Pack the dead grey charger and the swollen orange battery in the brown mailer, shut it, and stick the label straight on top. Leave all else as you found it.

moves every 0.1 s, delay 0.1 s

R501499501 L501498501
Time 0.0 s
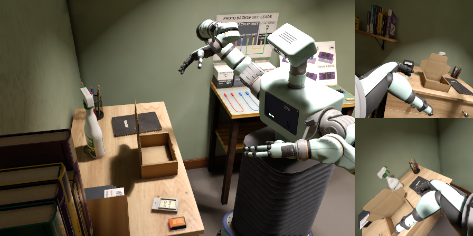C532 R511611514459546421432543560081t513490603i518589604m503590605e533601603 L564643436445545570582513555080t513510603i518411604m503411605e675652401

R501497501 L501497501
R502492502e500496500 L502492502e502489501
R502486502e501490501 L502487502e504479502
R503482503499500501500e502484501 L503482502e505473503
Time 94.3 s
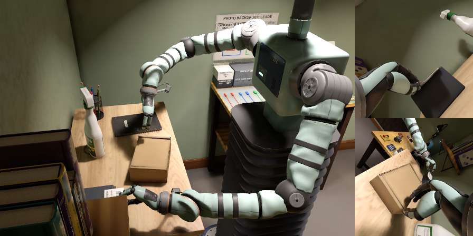C532 R469661491479598500505502400026t513520604i517558606m504559605e511612577 L460669402418556505556583497000t513464604i518455605m504457605e581653396

L500491501
L500491502
L501491502
L501492502
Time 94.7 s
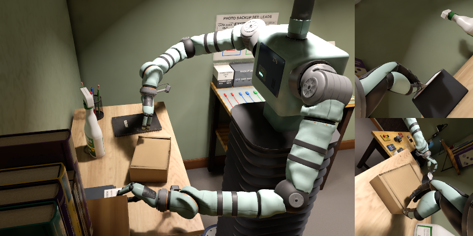C532 R469661491479598500505502400026t513520604i517558606m504559605e511612577 L459667403418557505557582497000t513467605i518456604m504457605e581654397

R502498501 L501492503i499504498m500504498
L501491504
L501491504
L501492504
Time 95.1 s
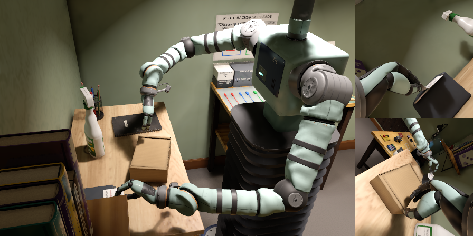C532 R470661491479598500505502400026t513520604i517558606m504559605e511612577 L459664404418556505556583497000t513466605i517456604m503457606e581654398

L499495505
L499495505
L499495504
L500496502
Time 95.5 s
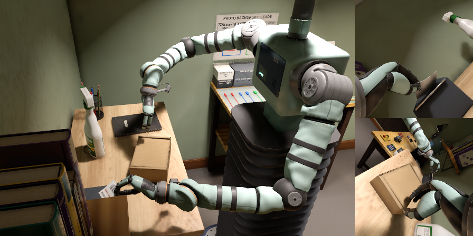C532 R469661491479598500505502400026t513520604i517558606m504559605e511612577 L458663406418557505556582497000t513465604i517456604m503457605e580655399

hold
hold
hold
hold
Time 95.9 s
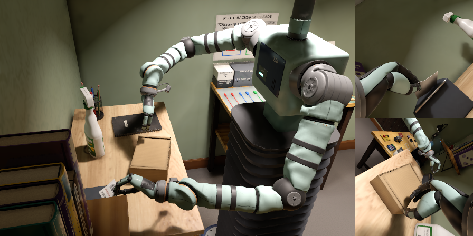C532 R470661491479598500505502400026t513520604i517558606m504559605e511612577 L458662406418556505556583497000t513465604i517456604m503457605e580655399

L501485502
L501473506499501500500
L505473520499505500500
L511478534498509500500
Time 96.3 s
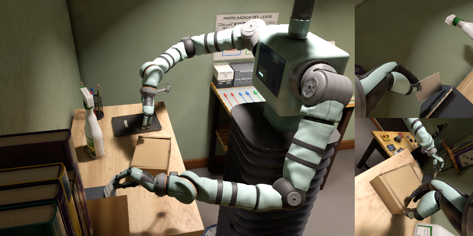C532 R469661491479598500505502400026t513520604i517558606m504559605e511612577 L459654410418557507556582494000t513465604i517456604m503457605e580655400

L515487543497511500500
L516495547497513499500
L516498548497514499500
L517499548497514499500
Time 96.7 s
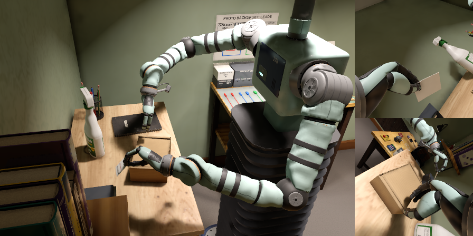C532 R470661491479598500505502400026t513520604i517558606m504559605e511612577 L465651430421558519555581480000t513465604i517456604m503457605e582655399

L517499548497514499500e496497496
L516498548498515499500e493496497
L516498548498515499500e490494496
L516499546497513500500e488493496
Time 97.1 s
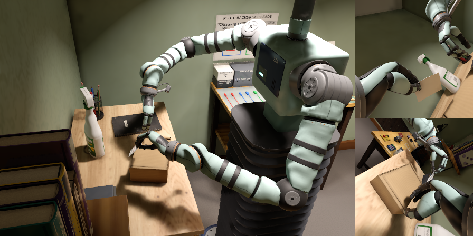C532 R470661491479598500505502400026t513520604i517558606m504559605e511612577 L472651455428561534550579464000t513465604i517456604m503457605e580654399

L513499536498511500500e489494497
L509499524499508499500e491495498
L505498513t500488495e493496498
L503498504e496498498
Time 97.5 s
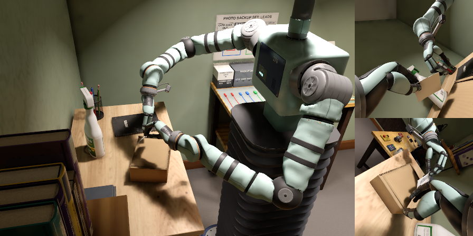C532 R470661491479598500505501400026t513520604i517558606m504559605e511612577 L475651464432562539547578459000t513465604i517456604m503457605e577653398

L502499500500501500500e498499498
Le498499499
hold
R501499499500501500500 L501500500499500500500
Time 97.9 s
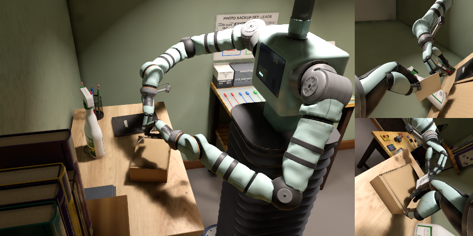C532 R470661491479598500505501400026t513520604i517558606m504559605e511612577 L475651464432562539547578458000t513465604i517455604m503457605e577653398

R500498494499503498500 L501508501496501498500
R500498488499504497500 L502516501494502496500
R500498485499504497500 L505519498496501496500
R499498485499504497500 L510518494498501498500
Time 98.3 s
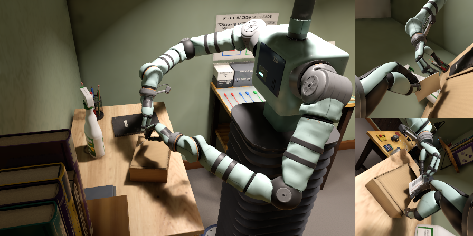C532 R469661487483599500500500400026t513520604i517558606m504559605e510613573 L476658464436567536550573453000t513465604i517455604m503457605e576652397

R500500484499504497500 L512516493
R502502482499504498500 L511514494
R504507477 L509513496
R505512473 L507512497
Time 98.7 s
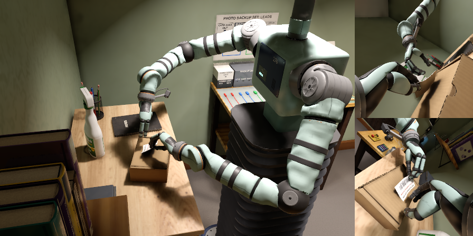C532 R470664476487599500495499400026t513520604i517558606m504559605e509615566 L481666461436568536550572452000t513465604i517455604m503457605e580652393

R505511477 L505512498
R504508483 L503510498
R504509489 L502504499
R504512494 L502500500
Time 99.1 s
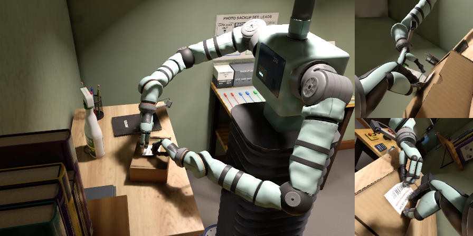C532 R471668470487599500495499400026t513520604i517558606m504559605e509618558 L482670460436568536550572452000t513465604i517455604m503457605e581651392

R503511498
R502509500
R501505501
R501505502
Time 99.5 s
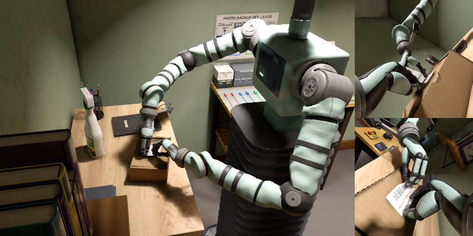C532 R472671469486599499495498400025t512520604i517558605m504559605e509620557 L482670460436568536550572452000t513465604i517456604m503457605e581651392

Ri501501500
hold
Lt499491497i500504499m500503499
R501505502500500500500t500499501 Lt500497499i500501500m500501500
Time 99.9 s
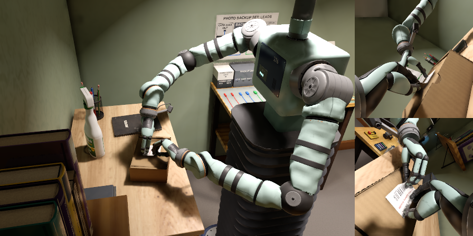C532 R472671469486599499495498400025t513521604i517558605m504559605e509620557 L482670460436568536550572452000t513465604i517455605m503457605e581651392

Ri501501501 Lt500501500i500499500m500499500
Lt500501500m500498500
R501505501 Lt500502500i500498500m500497500
Ri501501500 Lt500502500i500497500m500497500
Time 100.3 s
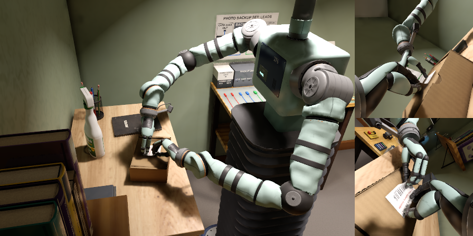C532 R472671469486599499495498400025t512521604i518558605m504559605e509620557 L482670460436568536550572452000t513467605i517454605m503456605e581651392

Rt501498501 Lt500506500i500494500m500493500
Ri501502500 Lt500507499m500493500
Lt499507499
Rt501497501
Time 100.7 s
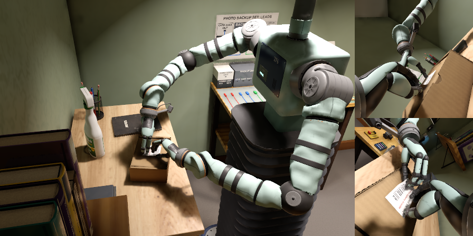C532 R472671469486599499495499400025t512521605i519559605m504559605e509620557 L482670460436568536550572452013t513474604i517448605m503448605e581651392

Rt501497500i500501500 Li501499501
Rt501496500 L504498497
R501505501500500499500i499501500 L507497495
L509497493
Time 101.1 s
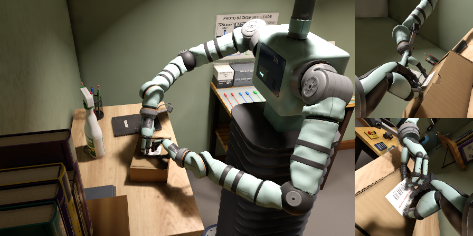C532 R472671469487599499495499400025t514521604i518560605m504559605e509620557 L483670459436568536550572452014t513475604i518448606m503448605e582651392

Rt500496501i499500501 L511497491500499500500
L510497491501495500500t499501501
Rt498494501 L508496491503491500500t499500501
Rt498495501 L505497491505487500500t500498501
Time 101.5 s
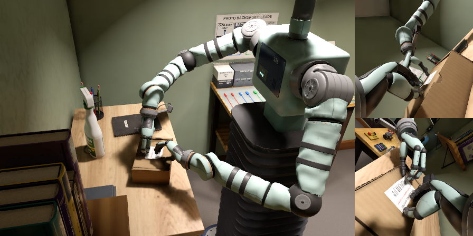C532 R472671468487599499495498400025t514521604i517559606m504559605e509620557 L487669455433567532554574460015t512476605i518448606m503448605e590655395

Rt498495501 L503498490505484500500
Rt498495501i500499500 L501498489505483500500
Rt497495501 L500499488505483500500
Ri500499500 L500499490504486500500
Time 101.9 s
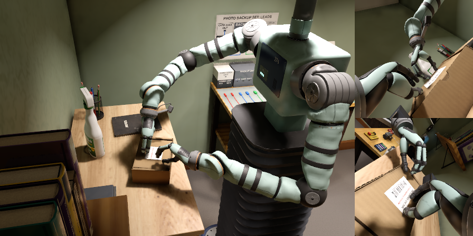C532 R472671468487599499495498400025t514521605i517559606m504559605e509620557 L487668449427565521561576480013t513474605i518448606m503448605e602664415

Rt497494501 L500500494503490500500
Ri501499500 L499505497501494500500
R499505501t496493501 L499508500
R498505491 L500505501
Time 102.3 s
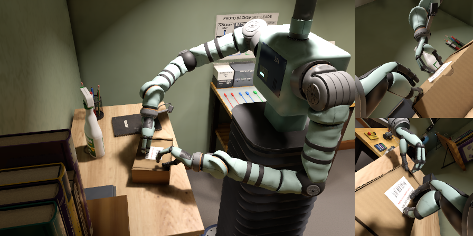C532 R472671468487599499495498400025t514521605i517559606m504559605e509620556 L487670448425564517563577485012t512472605i518448606m503448605e605666423

R499505482t496493500i501499499 Lt500501500
R505505484 L499501500t501503500
R511504490t498507499i500501500 L498501499t501504500
R512503504t503514498i500499500m500498499
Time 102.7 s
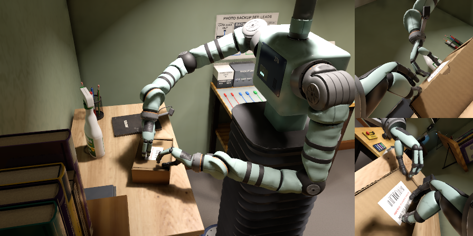C532 R474671462486599500495499400034t507510605i518555604m504559605e509620551 L487671448425564516563577485010t513470604i518448606m503448605e606666423

R510503517t506526495i499491498m500493498 Lt500506501
R508503524t507535488i499481493m500489496
R508503525t505529489 Lt498507502
R511501514t500488504i501511503m500506502 Lt498508502
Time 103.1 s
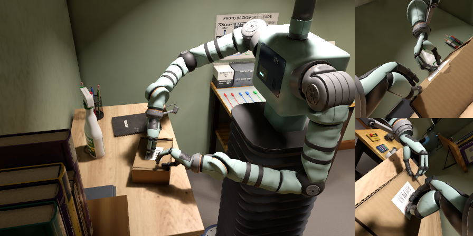C532 R478672470486599499495498400000t513539598i517545601m504549602e511622561 L487671448425564516563577486010t514470603i518448606m503448605e606666423

R514499501i501514504e500498504
R510500489 Lt499508502
R503501482t501489502i501510503 Lt499509502
R500502480t502495501i501507502
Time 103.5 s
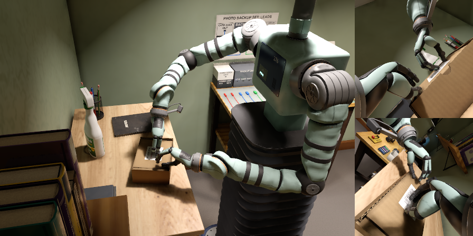C532 R481671467487599499495499400029t511516605i518557605m504558605e510621559 L487671448425564516563577485011t512471604i518448606m503448605e605666423

R498501482t503500500i501506501 L500499499t500510502
R499495489t503506500i500505501 L500492499
R499489496t502506499 L500485499
R500489499i500499500 L500487500
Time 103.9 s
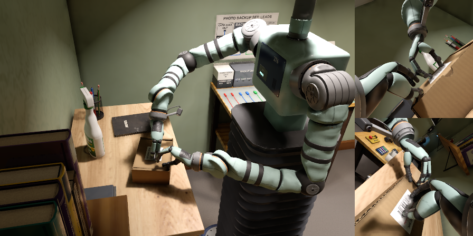C532 R481670463487599500495499400029t513518605i518562606m504558605e509620555 L487668447425565516563576485018t512479606i518448606m503448605e605666424

Rt499502500i500497500 Lt500496499
Ri500497499 Lt500494499
Rt499500500 L502498501
R502499500 L502499500
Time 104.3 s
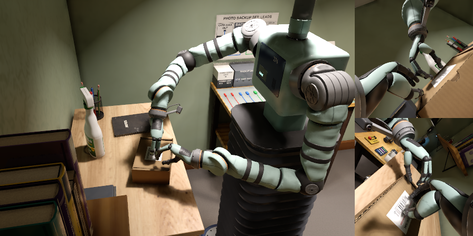C532 R481668463487599499495499400026t513520605i518558605m504558605e509620555 L487666448425564516563576485014t512475605i518448606m503448605e605666424

R507502496500500501500 L505503496501500500500
R511506493 L508508494
R509507495 L506509495t500499500
R505507499 L503508498
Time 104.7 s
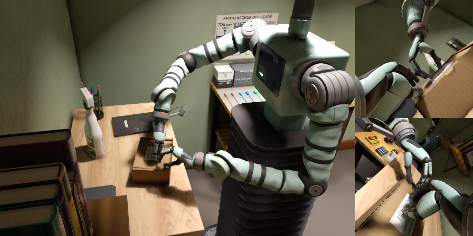C532 R484671461486599500495499400026t513520604i518559605m504558605e510621554 L489670446425564517563577486014t512474605i518448606m503448605e608666421

R502504502
R501502505 L501502501t500501500
R500502509
R501502513501499500500 Lt501504501
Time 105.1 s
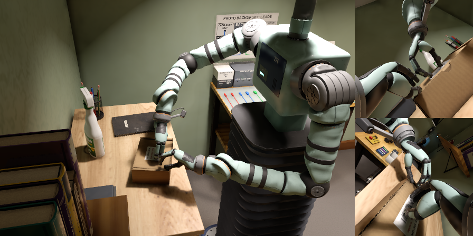C532 R484671462486599499495498400025t512522604i518560605m504558605e510622556 L490671446425564517563577486009t513470604i518448606m503448605e608665421

R501502516t501498501 Lt500505501
R501501516t501497501i500497500 L500497501t500506501
R500494511i500496500 L500490501t500507501
R500487505 L500483501
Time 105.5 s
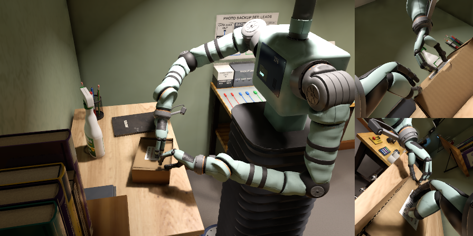C532 R484671468486599500496499400026t513520605i518559605m504558605e510622560 L489669446425564517563576486013t513474604i518448606m503448605e608666421

R501489502t500499500i500499500 L500486500t500501500
R502495501i500501500 L501494500t500498500
Rt500501500
hold
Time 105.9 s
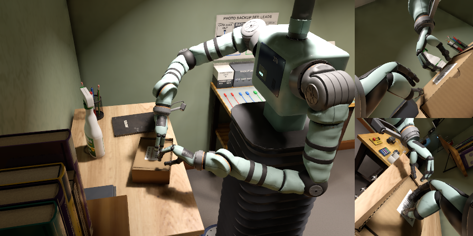C532 R484668468486599500496499400026t513520605i518558605m504558605e510620561 L489666446425564517563577486014t513474605i518448606m503448605e607666422

R501497500t500498500i500503500m500502500 L501497501t500502500i500497500m500497500
R501487500t500492500i500508500m500508500 L501488501t499508500i500492500m500491500
R502476502500501501500t500488500i500512500m500512500 L501478498t499513500i500487500m500486500
R506468512500501504500e495480516 L497474487500501498500t500516500i500484500m500484500
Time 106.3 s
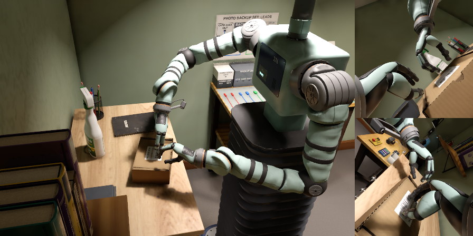C532 R485661469484599500495499400043t513512605i518567605m503567606e509617562 L489660445426565517563576486032t512482605i518438606m503438605e607666422

R510466523501500507500e498478527 L493473476499500495500
R514469530501500510500 L491478468498500494500
R515473533501500511500 L491485465498500493500
R512480527501500508500 L493489471499500494500
